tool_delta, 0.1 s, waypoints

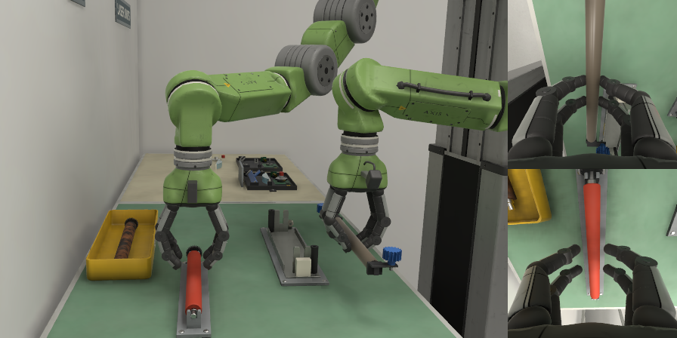R -92 314 848, 0 100 0, 100 0 10, 33, tips 19 -25 146, 18 25 146, -18 25 147, -18 -25 147. L 172 289 870, 0 100 0, -100 0 -10, 12, tips 18 14 145, 18 -14 145, -18 -14 145, -18 14 145. Base. Camera 377, 0 19 98, 100 -2 0

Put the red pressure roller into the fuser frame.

R499501505500500500501t500500500i500500500m500500500r500500500 L500500500500500499488t500476488i500537477m500536478r500464478 B500500500
